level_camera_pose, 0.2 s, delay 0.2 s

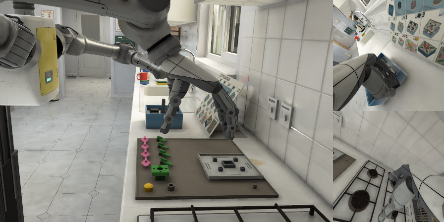R 64 177 552, 0 100 0, 100 0 -9, 104, tips 9 -10 133, 25 112 135, 6 113 135, -11 113 131. L 55 352 1436, -8 99 -6, -14 -7 -99, 39, tips 14 -22 134, 26 -77 136, 7 -77 135, -11 -47 60. Base. Camera 479, 1 25 97, 100 -3 0
R516544388500600500600500491104t500500500i500500500m500500500r500500500 L514588609492599494486493401039t500500500i500500500m500500500r500500500 B500500500

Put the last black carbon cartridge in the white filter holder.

L512596627491599491508491401024t501478495i499511498m500510497r500501500
